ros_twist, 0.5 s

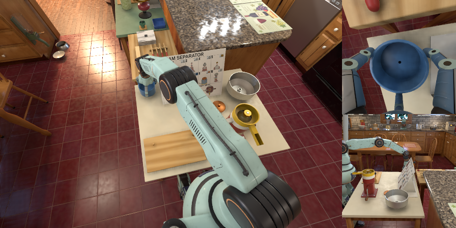R 670 271 50, 20 8 -98, -56 -80 -18, 114, tips 0 -66 147, 55 32 147, -56 33 147. Base. Camera 36 200 795, 47 -7 -88, -15 -99 0

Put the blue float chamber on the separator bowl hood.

twist: {linear: {x: 0.001, y: 0.000, z: 0.032}, angular: {x: 0.00, y: 0.00, z: 0.00}}
gripper: {position: 0.094}
thumb: {thumb_x: 0.000, thumb_y: 0.043, thumb_z: 0.000}
index: {index_x: -0.055, index_y: -0.031, index_z: -0.002}
middle: {middle_x: 0.058, middle_y: -0.032, middle_z: -0.004}
cmd_vel: {linear: {x: 0.000, y: 0.000}, angular: {z: 0.000}}
